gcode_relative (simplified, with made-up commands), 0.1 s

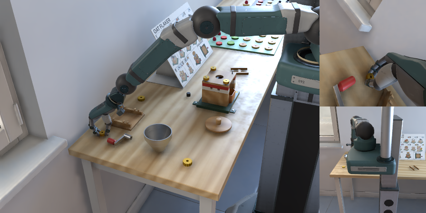R 292 -693 16, 0 0 -100, 30 -96 0, 17, tips 15 30 125, 21 62 126, 4 61 126. Base. Camera 1195 15 849, -75 -38 -54, -42 91 -5

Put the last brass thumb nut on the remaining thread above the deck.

G91 G1 X0.0 Y0.0 Z0.0 A0.0 B0.0 C0.0 S1.9
